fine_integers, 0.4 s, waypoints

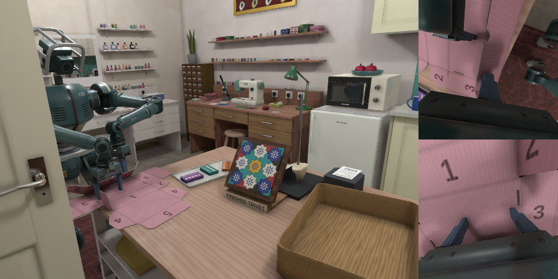R 498 -64 15, 1 0 -100, 2 -100 0, 92. L 432 59 53, 21 -1 -98, -98 1 -21, 0. Base. Camera 1536 -593 557, -63 72 -29, 76 65 -4
49798,-6363,1481,31413,281,170,9163,43233,5929,5316,-21059,21266,-2288,0,0,0,0

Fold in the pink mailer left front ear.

49208,-6836,-424,31180,550,-126,9237,35737,7964,4780,-20555,20760,-3203,45,-28,12,6
